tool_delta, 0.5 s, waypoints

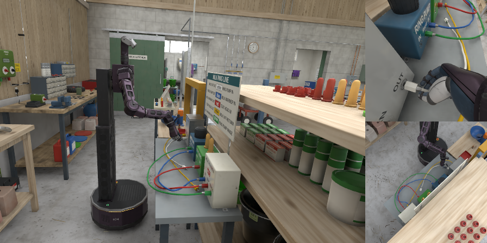R 13 524 1555, 54 73 42, 5 47 -88, 10, tips 13 27 104, 20 51 105, 6 49 106, -8 34 56, -18 33 50. Base. Camera 1431, 1 24 97, 100 -6 0

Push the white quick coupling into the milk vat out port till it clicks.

R500500500500500500490t500504500i499492501m500491499r500500499l501500499 B500500500
